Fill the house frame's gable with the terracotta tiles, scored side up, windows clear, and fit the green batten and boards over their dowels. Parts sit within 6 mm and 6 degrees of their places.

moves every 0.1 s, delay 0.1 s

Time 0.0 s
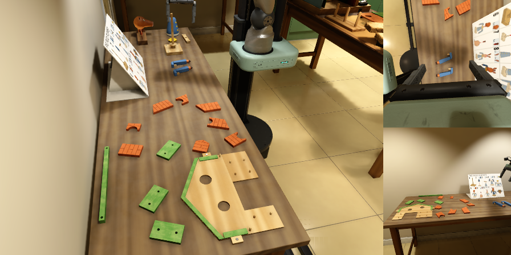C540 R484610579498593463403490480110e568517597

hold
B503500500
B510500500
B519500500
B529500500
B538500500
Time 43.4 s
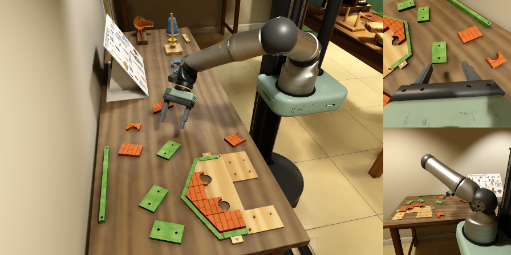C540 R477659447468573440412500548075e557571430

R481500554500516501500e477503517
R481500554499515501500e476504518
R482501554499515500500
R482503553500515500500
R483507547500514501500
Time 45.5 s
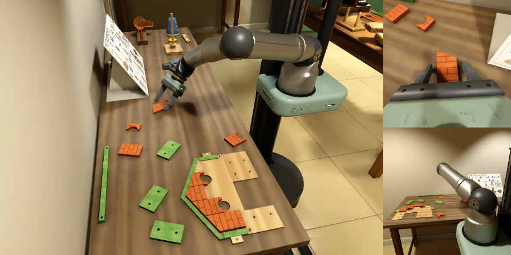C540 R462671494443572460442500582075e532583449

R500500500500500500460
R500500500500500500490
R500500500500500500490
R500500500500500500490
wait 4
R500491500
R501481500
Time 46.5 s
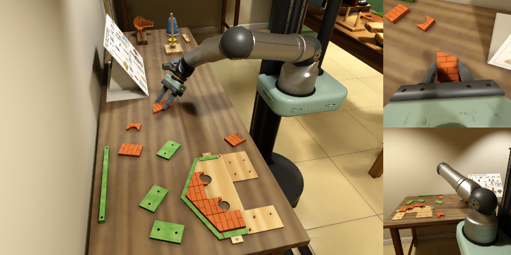C540 R462671494444572460442500582052e532583449

R502478498500501500500
R503480493
R510485481500502500500
R517492469500504500500
R523496458500506500500
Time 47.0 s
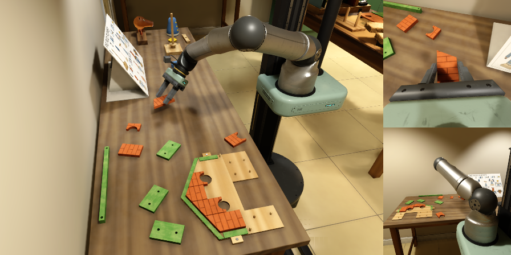C540 R466661488442572461444500583052e538575445

R527499453500506500500e548489463
R528500450500506500500
R528500449500507500500
R528500450500507500500
R528500450500507500500
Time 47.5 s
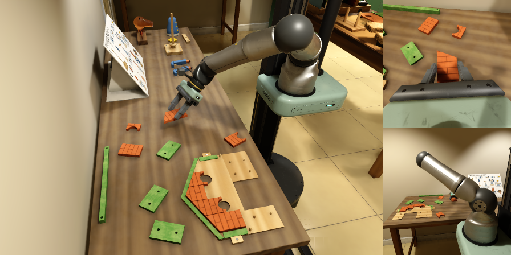C540 R480661460438572469455500590052e565568426

R528500450500507500500
R529500449500506500500
R529500449500506500500
R528500449500507500500
R528500450500507500500
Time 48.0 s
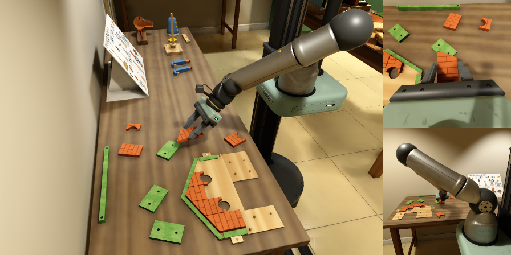C540 R495661432434572477467500595052e596562419

R527500450500506500500
R525503455500505500500
R521507462500505500500
R514509475500503500500
R507509488500501500500
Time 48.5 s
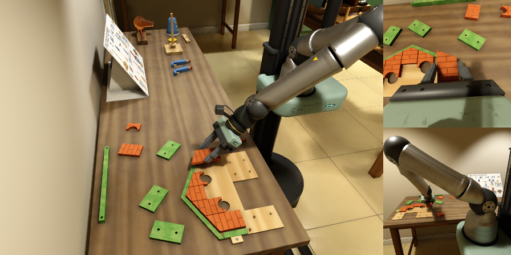C540 R508663407432572485478500598052e615560420

R503507496
R501504498
hold
hold
hold
R500501500500501500500
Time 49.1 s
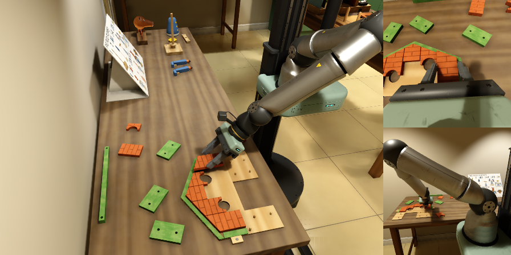C540 R509666406432572485478500598052e616563418

R500503500
R500504500
R500505500
R500505499
R500504498
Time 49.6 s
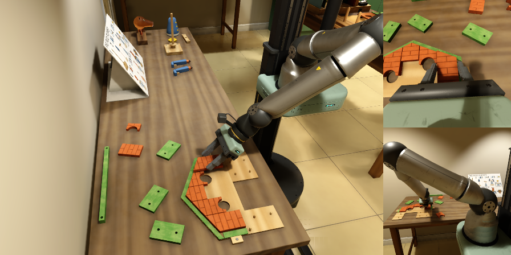C540 R509668405432572485479500598052e616565417

R500504499
R500504500
R499504501
hold
hold
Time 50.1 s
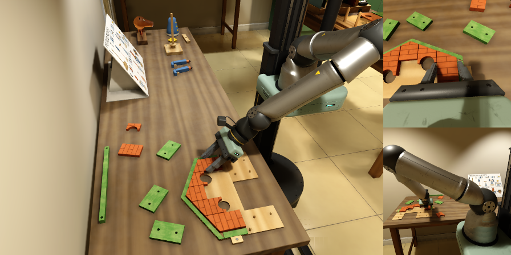C540 R509670405432572486479500598052e616567416

R500500500
hold
hold
R500500500500500500510
R500500500500500500506
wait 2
R500499500
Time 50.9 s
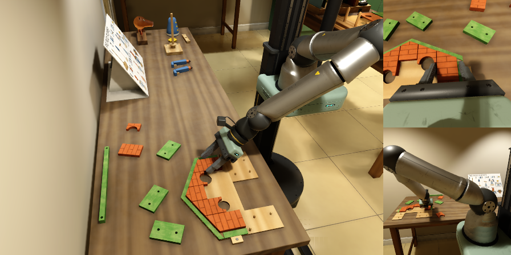C540 R509670405432572485479500598058e616567416

R500491500
R499482501
R496479502
R490480503500501500516
R475485507500504500500
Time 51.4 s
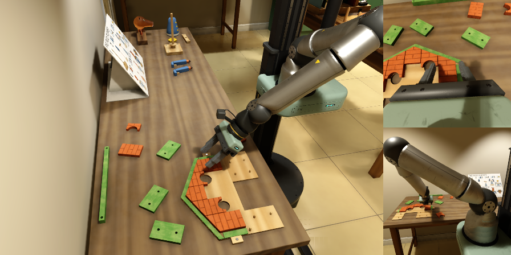C540 R507661406432572486480500598070e614558421

R461491511500506500500
R449497514500508500500
R443499516500509500500
R440500517500509500500
R441499518500509500500
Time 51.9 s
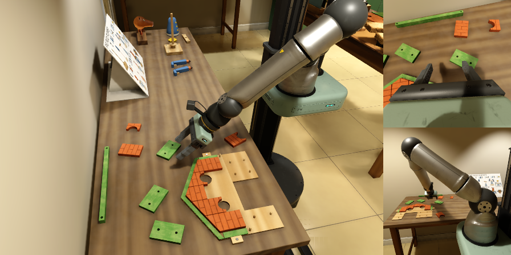C540 R482659413431572495493500600074e593556423

R441500517500509500500
R441502517500508500500
R447507515500508500500
R456511513499507500500
R472514508499504501500
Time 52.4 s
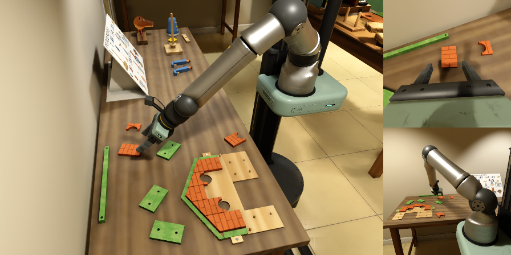C540 R449662424431572508511500599074e557561436

R485514504500502501500
R495510500
R499505500
hold
hold
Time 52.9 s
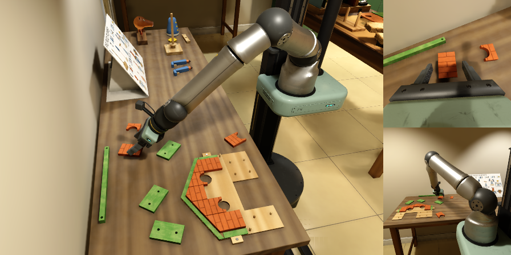C540 R445666425431572509513500599074e553566435

hold
R501509500
R502516499500499500500
R501514499
R500509500
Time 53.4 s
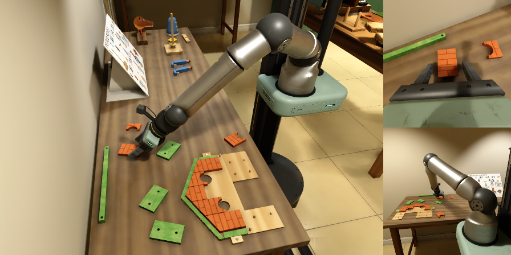C540 R446671425431572508512500599074e554569433

hold
R500501500
R500500500500500500460
R500500500500500500460
R500500500500500500460
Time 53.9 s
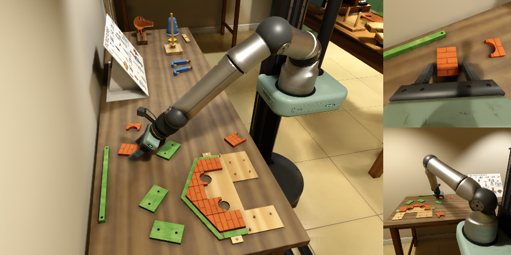C540 R446672425431572508512500599057e554571432

R500500500500500500490
R500500500500500500490
R500500500500500500490
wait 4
R500491500
R501482500
R503478499
R507480496500499499500
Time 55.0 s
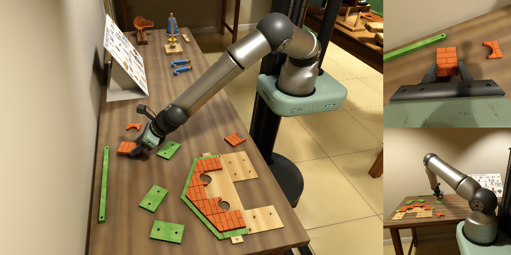C540 R446668425431572508512500599052e554568434

R518485490500497500500
R530491483500496500500
R542496476500495500500
R548498473500495500500
R551500471500494500500
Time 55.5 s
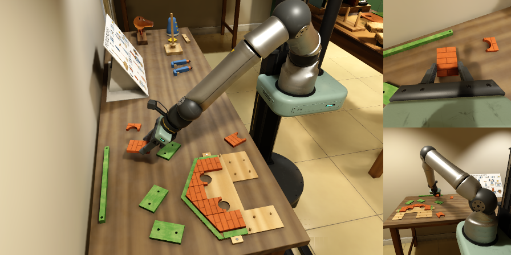C540 R461662416431572503505500600052e571559429

R551500471500494500500
R551500472501494500500
R551500471501494500500
R550500472500494500500
R551500472500493500500
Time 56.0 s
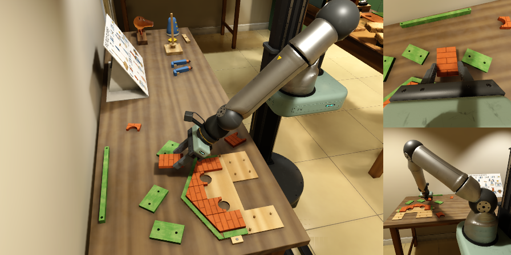C540 R487662400431572496494500600052e591558423

R551500472500493500500
R550501472500494500500
R545504475500495500500
R538507478500495500500e531508497
R525509485e522510496
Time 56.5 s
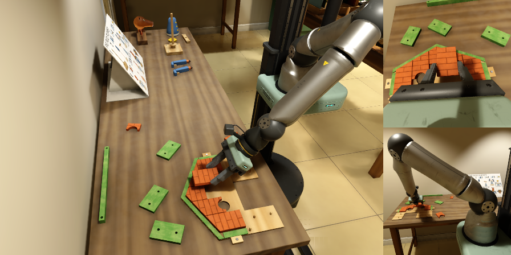C540 R514662385432572488482500598052e613557421

R513509492500498500500e511509496
R504507497e505507496
R501504499e502504498
Re500502499
hold
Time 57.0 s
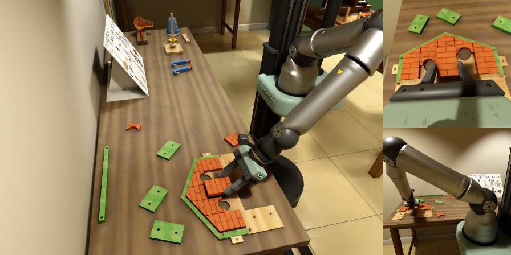C540 R521667380432572485479500598052e619562419

hold
hold
R500501501
R501502501
R501504500
R500506500
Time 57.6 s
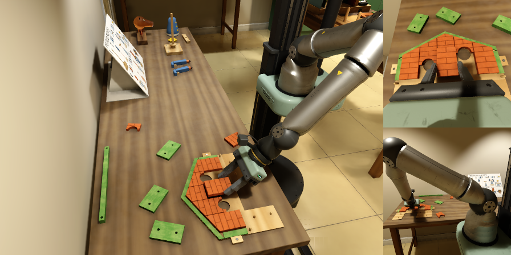C540 R522667380432572485479500598052e620563419

R499507500
R500507500
R500505499
R499503499
hold
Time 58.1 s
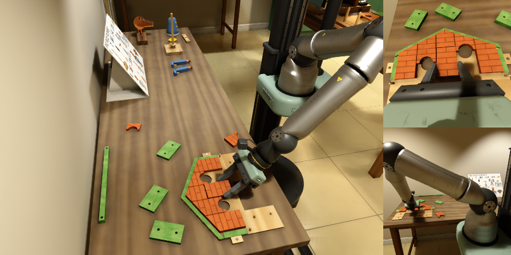C540 R521671380432572485479500598052e620566417

hold
hold
R500501500500500500510
R500501500500500500506
R500500500
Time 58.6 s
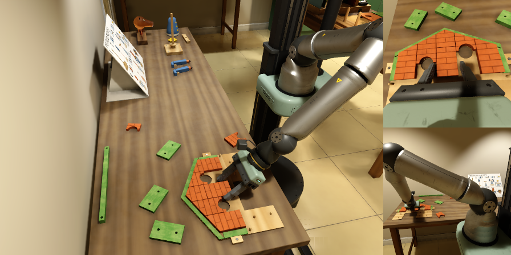C540 R521671380432572485479500598062e620566417

hold
R500495501
R500485500
R499478501500499500500
R496477504500498500500
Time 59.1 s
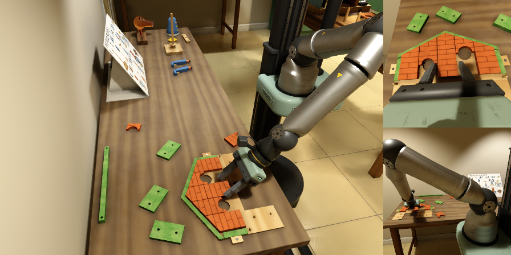C540 R521667380432572485478500598058e620563418

R488481511500495500516
R476487521500490500500
R467493530500486499500
R462498536500483499500
R459500539500482499500e470512490
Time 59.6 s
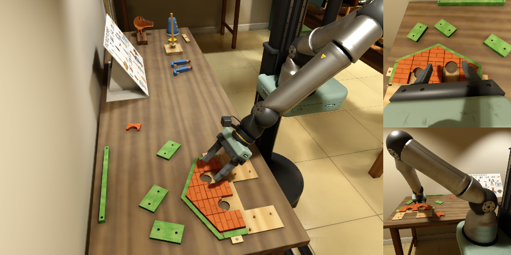C540 R507659394438573471458500591074e611557422

R458500539501481500500e459512492
R458500539501481500500e447510497
R458500539500481499500e440509503
R458500539500481499500
R458500539500481499500
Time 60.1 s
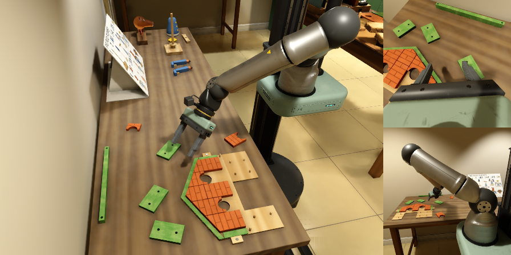C540 R486659414451574454431499572074e589562420

R458499538500481499500
R458500539500482499500
R458500539500482500500
R457500539501481500500
R458500539501481500500e444527536
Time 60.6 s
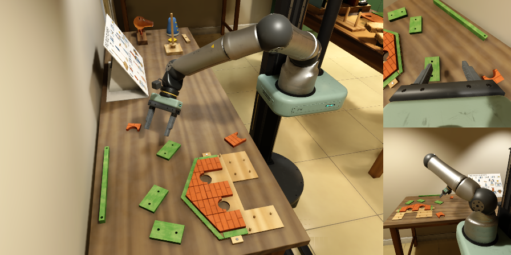C540 R463659436471575440410500543074e553570433

R458501540500481500500e447530541
R460505537500483500500
R464510533500485500500
R474513524500488500500
R485514514500494500500
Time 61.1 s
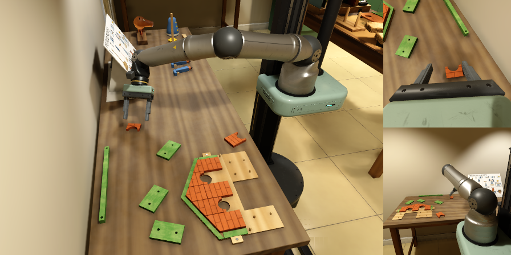C540 R441663458494576435400500509074e523589461

R494511505500498501500
R498507501
R499504500500500500500
hold
hold
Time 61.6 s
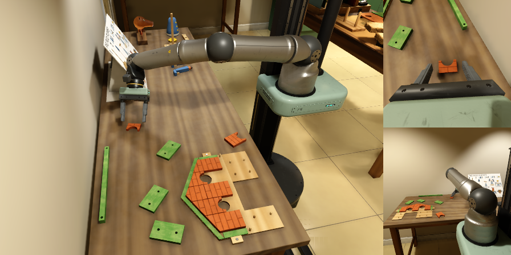C540 R440667459496576435400500507074e521593463

hold
R499507500
R499515500
R499514500
R500509500
hold
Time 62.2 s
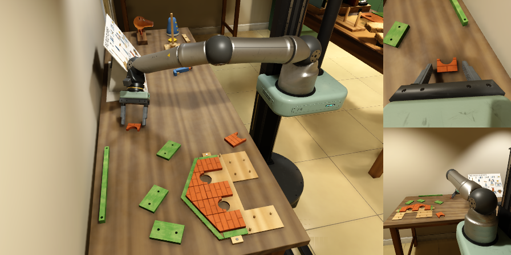C540 R439672459495576435400500507074e520596464

hold
R500500500500500500460
R500500499500500500460
R500500500500500500460
R500500500500500500490
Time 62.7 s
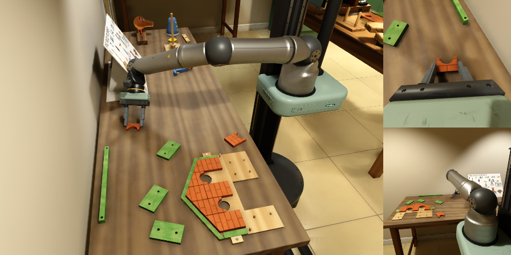C540 R439672459495575435400500507052e520596464

R500500500500500500490
R500500500500500500490
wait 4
R500491500
R501482500
R503478498500501500500
R506480494500502500500
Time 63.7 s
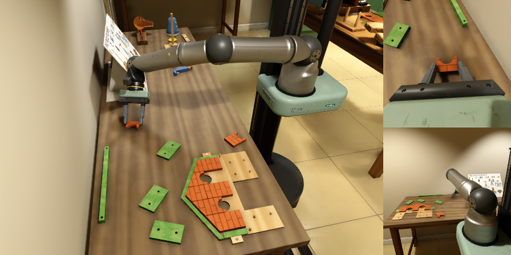C540 R440667459495575435400500508052e521592463

R515485485500506500500
R526491475500510500500
R536496466500513500500e539474453
R541499462501516500500
R543500459501517500500
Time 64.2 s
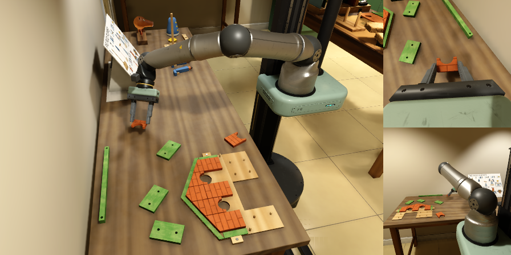C540 R450661448485575436403500522052e533581448

R544500459500517500500
R544501460500517499500
R544501460500517499500e560482471
R543500459500517500500e563485474
R543500459501516500500
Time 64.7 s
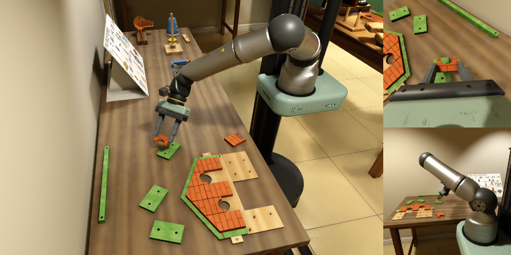C540 R477662423463575445417500556052e571566424

R543500460501516500500
R543500459500517500500
R544500459500517500500
R544500459500517500500
R543500459500517500500
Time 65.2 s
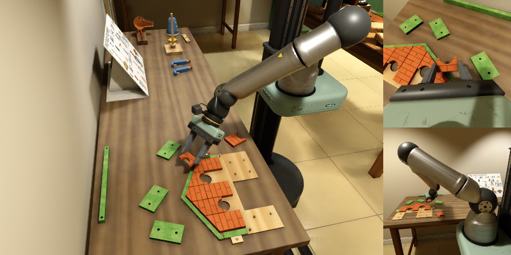C540 R498662402449576458437500577052e598560419

R543500459500517500500
R543500459501517500500
R542500460501517500500
R538503465500515501500
R532506470500513500500
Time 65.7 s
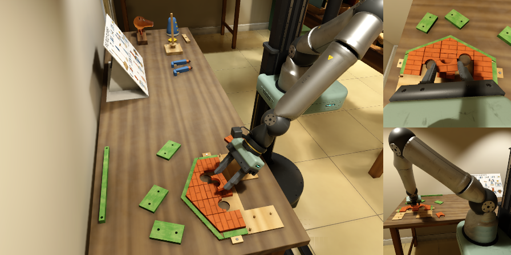C540 R524662376438576479468500595052e613553425

R521509480500508500500
R510510491500504500500
R504508496
R500504499
hold
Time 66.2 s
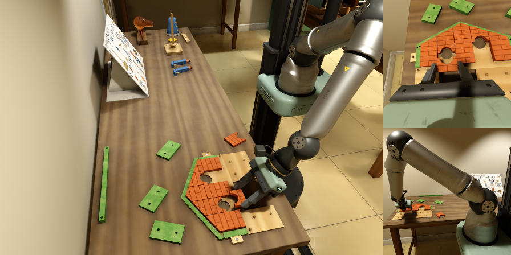C540 R532666369436575486479500598052e613556422

hold
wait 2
R500501501500501500500
R501503501
R501505500
R500506500
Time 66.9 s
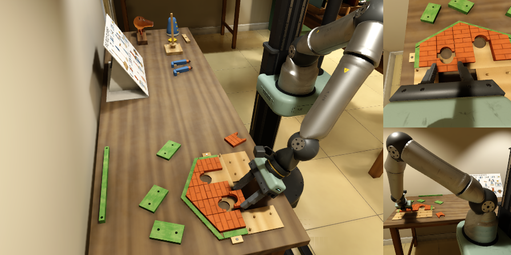C540 R532667369436575487479500598052e613557422

R500507500
R500507500
R500506500
R500504500
hold
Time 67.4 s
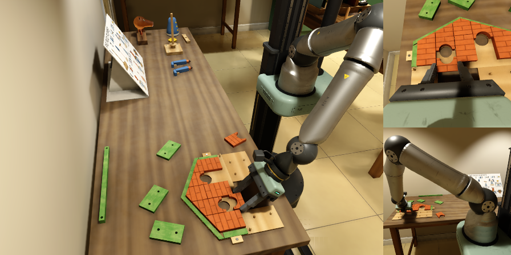C540 R532671369436575487479500598052e614560420

hold
hold
R500501500500500500510
R500501500500500500506
hold
hold
